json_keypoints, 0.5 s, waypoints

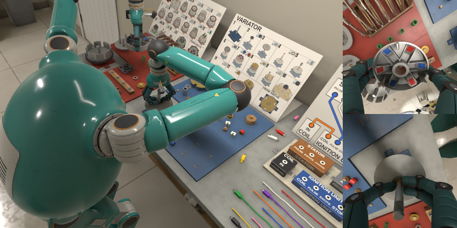R 335 -3 921, 1 0 -100, -92 40 -1, 12, tips 0 -16 130, 12 12 130, -12 13 130. L 418 277 1028, 0 0 -100, -55 -83 0, 101, tips 0 61 145, 12 -56 146, -12 -56 147. Base. Camera -118 -645 1644, 44 55 -71, 80 -60 4
{"right": {"points": [333.0, -2.9, 1041.0, 349.3, -9.7, 921.3, 320.1, 2.9, 920.8], "thumb": [0.0, -16.2, 129.6], "index": [11.5, 12.0, 130.3], "middle": [-11.5, 13.3, 130.4]}, "left": {"points": [418.5, 276.9, 1148.4, 384.7, 226.5, 1028.5, 451.3, 327.3, 1028.3], "thumb": [0.0, 61.4, 145.2], "index": [11.5, -56.4, 146.5], "middle": [-11.5, -56.3, 146.6]}, "base": [0.0, 0.0, 0.000]}

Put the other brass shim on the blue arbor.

{"right": {"points": [333.0, -3.1, 1051.0, 352.1, -11.3, 931.3, 317.0, 3.9, 930.8], "thumb": [0.0, -20.4, 129.8], "index": [11.5, 16.0, 130.3], "middle": [-11.5, 17.4, 130.5]}, "left": {"points": [418.2, 276.6, 1149.7, 388.6, 232.6, 1029.8, 446.9, 320.8, 1029.6], "thumb": [0.0, 35.7, 145.7], "index": [11.5, -34.8, 146.5], "middle": [-11.5, -35.7, 146.7]}, "base": [-0.1, 0.1, 0.000]}
